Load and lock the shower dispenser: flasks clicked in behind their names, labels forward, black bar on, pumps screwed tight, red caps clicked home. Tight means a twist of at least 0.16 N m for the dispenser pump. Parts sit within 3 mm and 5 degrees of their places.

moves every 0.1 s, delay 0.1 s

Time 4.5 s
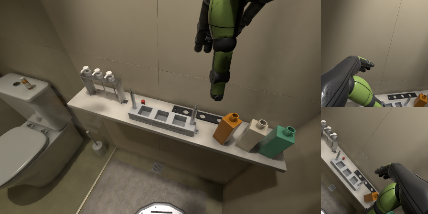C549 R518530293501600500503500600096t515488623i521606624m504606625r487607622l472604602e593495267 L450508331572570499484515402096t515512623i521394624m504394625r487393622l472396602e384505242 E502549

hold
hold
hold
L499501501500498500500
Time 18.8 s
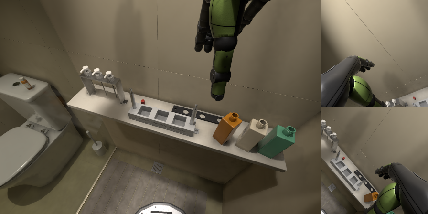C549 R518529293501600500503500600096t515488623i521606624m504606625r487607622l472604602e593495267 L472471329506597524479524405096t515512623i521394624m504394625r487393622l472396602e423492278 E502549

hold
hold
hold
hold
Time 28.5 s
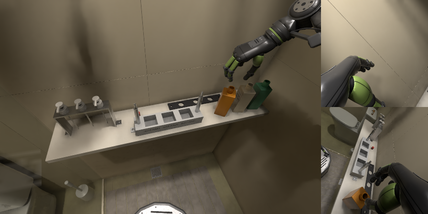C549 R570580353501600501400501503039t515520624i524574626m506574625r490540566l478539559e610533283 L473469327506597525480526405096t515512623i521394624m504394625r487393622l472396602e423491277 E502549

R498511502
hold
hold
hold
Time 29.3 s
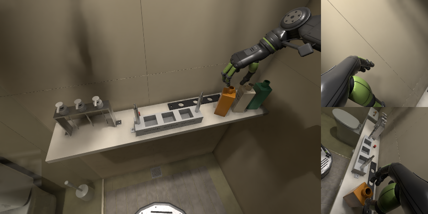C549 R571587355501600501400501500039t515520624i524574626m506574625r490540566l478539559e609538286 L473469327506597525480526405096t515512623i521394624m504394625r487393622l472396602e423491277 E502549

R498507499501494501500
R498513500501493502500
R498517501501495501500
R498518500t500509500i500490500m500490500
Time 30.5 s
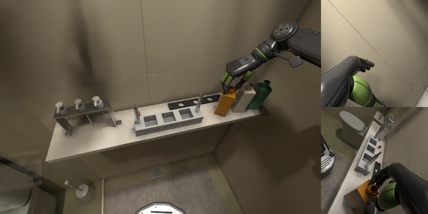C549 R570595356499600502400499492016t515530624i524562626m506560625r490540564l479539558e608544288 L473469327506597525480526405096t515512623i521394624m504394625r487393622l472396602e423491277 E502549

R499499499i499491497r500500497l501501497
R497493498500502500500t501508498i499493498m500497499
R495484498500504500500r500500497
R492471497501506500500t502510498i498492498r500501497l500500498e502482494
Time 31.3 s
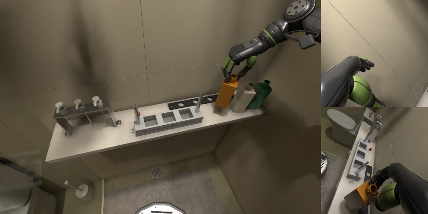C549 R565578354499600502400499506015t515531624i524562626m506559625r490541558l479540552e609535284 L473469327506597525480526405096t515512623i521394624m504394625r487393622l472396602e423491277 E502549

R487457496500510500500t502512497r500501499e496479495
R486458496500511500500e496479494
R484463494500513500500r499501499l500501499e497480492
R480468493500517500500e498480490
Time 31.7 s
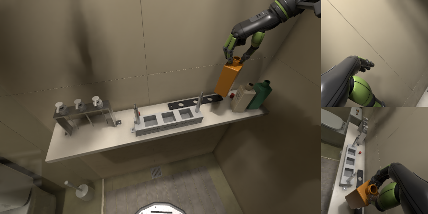C549 R560560353499600502402499522015t515530624i524562626m506559624r490542557l478541551e609527281 L473469327505597525480526405096t515512623i521394624m504394625r487393622l472396602e423491277 E502549

R477475492500520500500e499480488
R472481491500524501500e498478486
R468488491500528500500e496476486
R464494490500531500500e490471486
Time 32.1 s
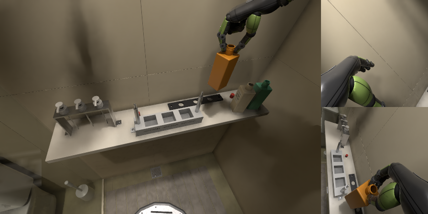C549 R550550350499600501414499552015t515530624i524562626m506559624r490542556l478542551e608518276 L473469327506597525480526405096t515512623i521394624m504394625r487393622l472396602e423491277 E502549

R462497489501532500500
R460499488500534500500e476467491
R460499488500534501500e472472498
R460500488500535501500e465473502
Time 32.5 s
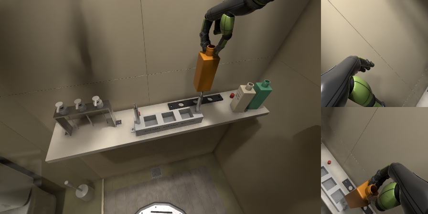C549 R534549346500600501448499585015t515530624i524562626m506559624r490542556l478542551e602505271 L473469327506597525480526405096t515512623i521394624m504394625r487393622l472396602e423491277 E502549

R461499489500535501500e457473505
R461499489500535500500e450475506
R461500489500534500500e446480508
R463503489501533500500e445487510
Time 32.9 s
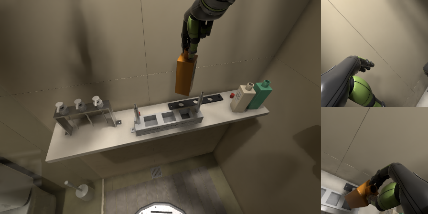C549 R518549341500600500496500600015t515530624i524562626m506559624r490542556l478542551e585494272 L473469328506597525480526405096t515512623i521394624m504394625r487393622l472396602e423491277 E502549

R465506490501531500500e450496515
R469512490500529501500e454505519
R473519491500526501500e456508517
R477526493500522500500
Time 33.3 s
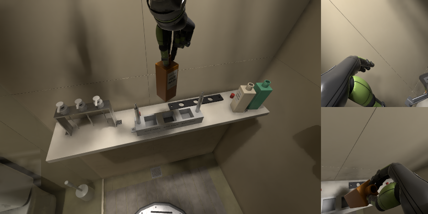C549 R503553337500600501539499592015t515530624i524562626m506559624r490542556l478542551e564491278 L473469328506597525480526405096t515512623i521394624m504394625r487393622l472396602e424491277 E502549

R480531493500518500500e466515518
R483538493500516501500e476527527
R485540494500515501500e481534531
R487540495500514500500e482537528
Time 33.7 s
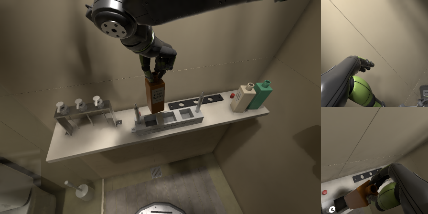C549 R495568335500600500562500578015t515530624i524562626m506559624r490542556l478542551e549498286 L473469327506597525480526405096t515512623i521394624m504394625r487393622l472396602e424491277 E502549

R488534496500511500500e484533522
R492525496500508500500e488525515
R495513497500505501500e494515509
R499507497e498510506
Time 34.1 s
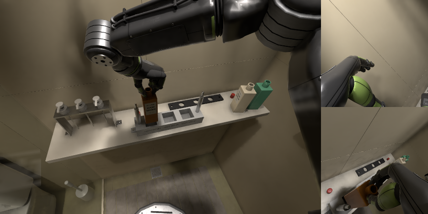C549 R490581333500600500574500568015t515530624i524562626m506559624r490542556l478542551e543512296 L473469327506597525480526405096t515512623i521394624m504394625r487393622l472396602e424491276 E502549

Re501506504
hold
hold
hold
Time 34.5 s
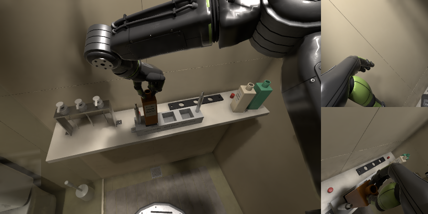C549 R490582333500600500574500567015t515530624i524562626m506559624r490542556l478542551e543515298 L473469327506597525480526405096t515512623i521394624m504394625r487393622l472396602e424491277 E502549

hold
hold
hold
R502500498
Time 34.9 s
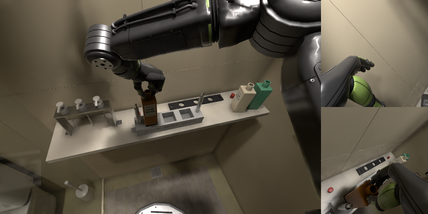C549 R490582333500600500574500567015t515530624i524562626m506559624r490542556l478542551e543515298 L473469327506597525480526405096t515512623i521394624m504394625r487393622l472396602e424491277 E502549

R503500498
R502500498
hold
hold
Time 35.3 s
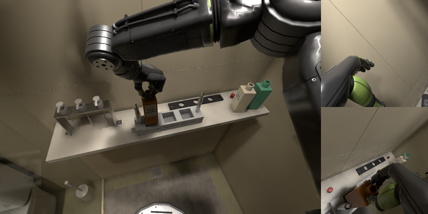C549 R490582333500600500574500567015t515530624i524562626m506559624r490542556l478542551e543515298 L473469327506597525480526405096t515512623i521394624m504394625r487393622l472396602e424491277 E502549

hold
R501501499e501504502
R502502499e503507504
R502503499500499500500e504508505
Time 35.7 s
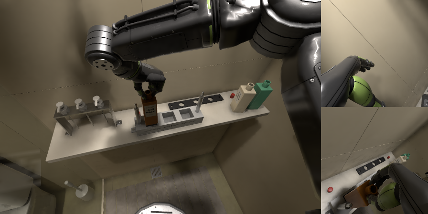C549 R490583333500600500574500567015t515530624i524562626m506559624r490542556l478542551e543516298 L473469327506597525480526405096t515512623i521394624m504394625r487393622l472396602e424491277 E502549

R502504499500498500500e504508505
R502505499t502513496i499491497m499497499r500501500e503508505
R501505499e502508504
R501504499e502509504
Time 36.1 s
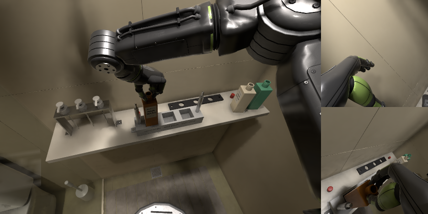C549 R490585333500600499573501568015t515530624i524562626m506559624r490543556l478542551e545520300 L473469327506597525480526405096t515512623i521394624m504394625r487393622l472396602e424491277 E502549

R501504498e502509504
Re502508504
R501501499
hold
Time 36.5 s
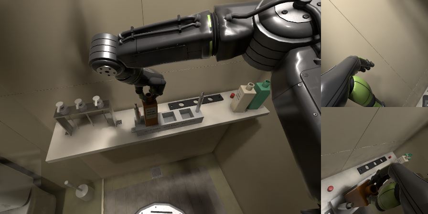C549 R490586333500600500573500568015t515531624i525562626m505559624r490543556l478542551e545524302 L473469327506597525480526405096t515512623i521394624m504394625r487393622l472396602e424491277 E502549

hold
hold
R501502498e501505502
R501505498e502510504
R502510498e502516506
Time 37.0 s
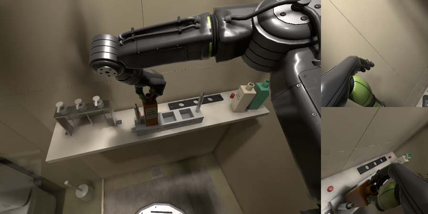C549 R490586333500600500573500568015t515531624i525562626m505559624r490543556l478542551e546525303 L473469327506597525480526405096t515512623i521394624m504394625r487393622l472396602e424491277 E502549

R502514499e503520507
R502516498e502521507
R501515498
R501513498
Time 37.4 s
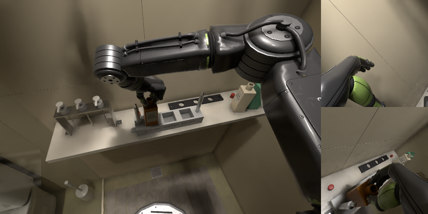C549 R491592333500600499573500568015t515531624i525562626m505559624r490543556l478542551e547533306 L473469327506597525480526405096t515512623i521394624m504394625r487393622l472396602e424491277 E502549

R501510498
R501511498
R501513499e501514503
R501513499e501515503
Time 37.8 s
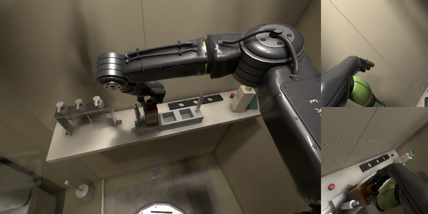C549 R490595334500600501573500568014t515531624i525562626m505558624r490543556l478542551e547536307 L473469327506597525480526405096t515512623i521394624m504394625r487393622l472396602e423491277 E502549

R502514498e501514503
hold
hold
hold
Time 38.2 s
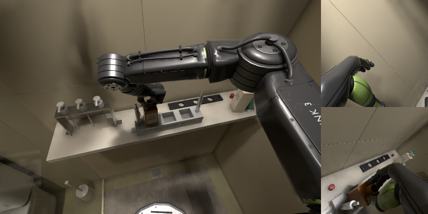C549 R490595334499600501573500568014t515531624i525562625m505558624r490543556l478542551e547540308 L473470328506597525480526405096t515512623i521394624m504394625r487393622l472396602e423491278 E502549

hold
R501510499
R501506499
R501503498
R501500498
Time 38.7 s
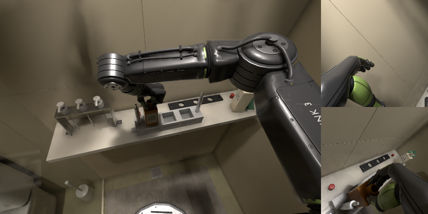C549 R490595334499600501573500568014t515531624i524562625m505558624r490543556l478542551e547540308 L473470328506597525480526405096t515512623i521394624m504394625r487393622l472396602e423491278 E502549

R501497498
R501495498
R501495498
hold
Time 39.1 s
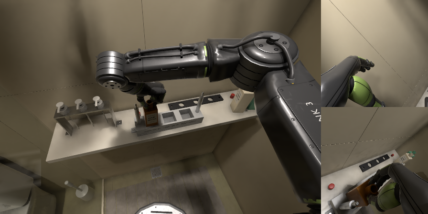C549 R491594333500600499573500568015t515531624i525562626m505559624r490543556l478542551e547539307 L473470328506597525480526405096t515512623i521394624m504394625r487393622l472396602e423491277 E502549

Rt501512497m501496498
hold
R501499498
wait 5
R501499499
hold
Rt501511497
Rt501505499i499496499m500498499
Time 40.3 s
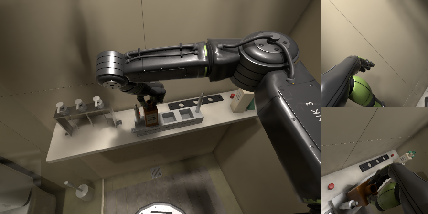C549 R491594333500600500573500568015t515531624i525563626m506559624r490543556l478542551e547539307 L473470327506597525480526405096t515512623i521394624m504394625r487393622l472396602e423491277 E502549

R501498499t500499500i500501500m500501500
Rt500498500i500503500m500503500
Rt500496500i500504500m500504500
R501500499t500490499i500510499m500512500r500499502l500499502
Rt500492500i499508500m500511501r500497504l500499503
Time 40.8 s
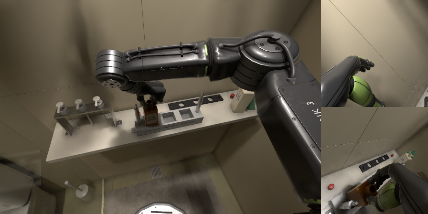C549 R490593333500600500573500568020t515528624i525566626m506561624r490543556l478542551e547539307 L473470327506597525480526405096t515512623i521394624m504394625r487393622l472396602e423491277 E502549

Rr500498506l501498506
Ri499501500r500499504l501499504
Rm500501500l500500503
R505500499r500500502l500500502
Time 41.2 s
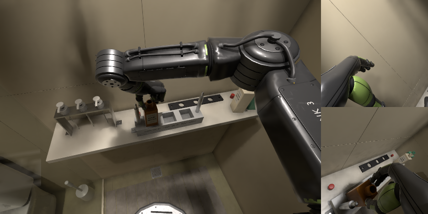C549 R491593333500600500573500568037t515520624i524573626m507572625r490540562l478540556e547539307 L473470327506597525480526405096t515512623i521394624m504394625r487393622l472396602e423491277 E502549

R511498501
R522494505r500500502e519486498
R534490508r500500502l501500501e528469493
R542487510r500500502e535469491
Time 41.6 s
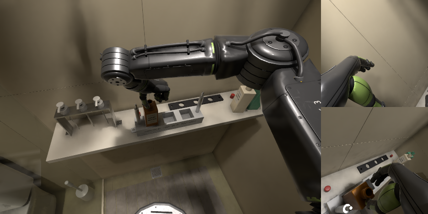C549 R495592334500600500573501569039t514519625i524573625m507573625r490540564l478540558e552536307 L473469327506597525480526405096t515512623i521394624m504394625r487393622l472396602e424491277 E502549

R546486510t501502500r500500502l500500501e540480491
R547488511500499500500e542487490
R549488512l500499501e541482486
R551490512e541485484
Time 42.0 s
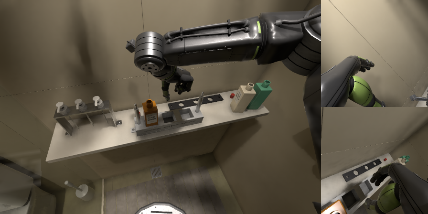C549 R513586339499600500572501569037t515520624i524573625m507573625r490540566l478540559e568527303 L473469327506597525480526405096t515512623i521394624m504394625r487393622l472396602e423491277 E502549

R554493512t500499500i500501500m500501500e543493483
R557497513e544501482
R559498515500499499500e544504480
R560500515e541506479
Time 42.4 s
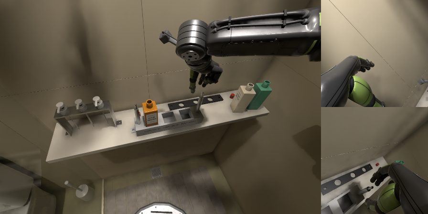C549 R536583345499600500572500569038t515520625i524574625m507573625r490540566l478539560e587523296 L473470327506597525480526405096t515512623i521394624m504394625r487393622l472396602e423491277 E502549

R560500515e538507478
R561500515e535508477
R561500515e532509477
R560500514e527510479
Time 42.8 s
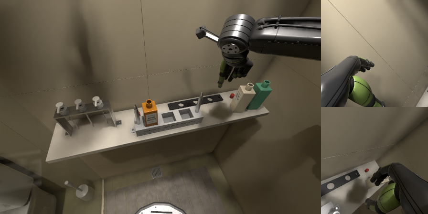C549 R562583352500600500571500570039t515520625i524574626m507574625r490540566l478539560e603527286 L473470327506597525480526405096t515512623i521394624m504394625r487393622l472396602e423491277 E502549

R559501514500499500500e523509480
R550506512
R535512508501500499500
R518513504501500499500
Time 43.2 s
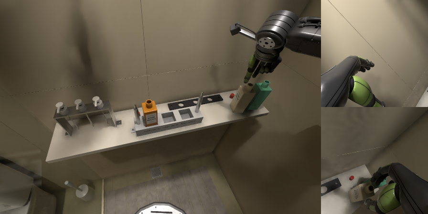C549 R586583359499600500571501571039t515520625i524574626m507574625r490540566l478539560e613531278 L473470327506597525480526405096t515512623i521394624m504394625r487393622l472396602e422491277 E502549

R506508501
hold
hold
hold
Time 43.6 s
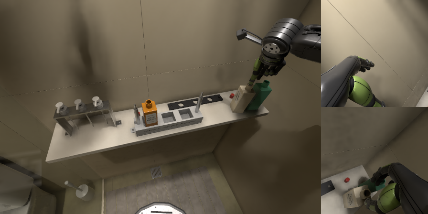C549 R591587360500600500571500571039t515520625i524574626m507574625r490540566l478539560e615534277 L473470327506597525480526405096t515512623i521394624m504394625r487393622l472396602e422491277 E502549

hold
hold
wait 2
R497500499
R496500500
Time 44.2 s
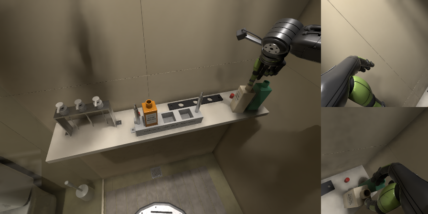C549 R591587360500600500571500571039t515520625i524574626m507574625r490540566l478539560e615534277 L473470327506597525480526405096t515512623i521394624m504394625r487393622l472396602e422491277 E502549

hold
hold
hold
R500506497
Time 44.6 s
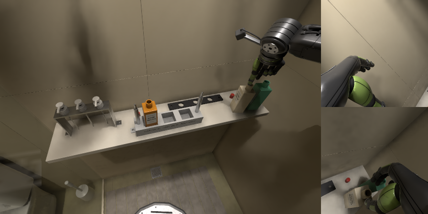C549 R591587361500600500571500571039t515520625i524574626m507574625r490540566l478539560e615533278 L473470327506597525480526405096t515512623i521394624m504394625r487393622l472396602e423491277 E502549

R501512496
R501517496
R501519497t500507500i500494500m500494500
R500515499t500513500i500488500m500488500
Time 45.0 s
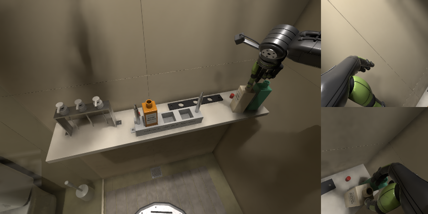C549 R591591360500600500571500571039t515520625i524574626m507574625r490540566l478539560e616535277 L473470327506597525480526405096t515512623i521394624m504394625r487393622l472396602e423491277 E502549

R499510499i500487500m500488500
R499505499t500503500i500496500m500498500
Rt501504498i499499499m500500499r500500499l501500499
Rt501509497i499497498m500498498r500500497l501500497
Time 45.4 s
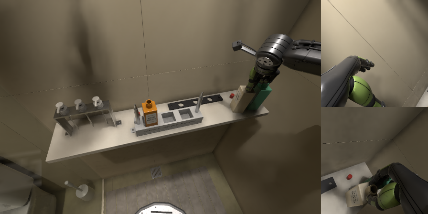C549 R591596360500600500571500571018t515529625i524563626m507563625r490540566l478539560e616537278 L473470327506597525480526405096t515512623i521394624m504394625r487393622l472396602e423491277 E502549

Rt501512496i499495498m499495498
Rt501510497r500500497l501500497
Ri499494499r500500497l501501497
R499499499t501506499i500495499m500498500
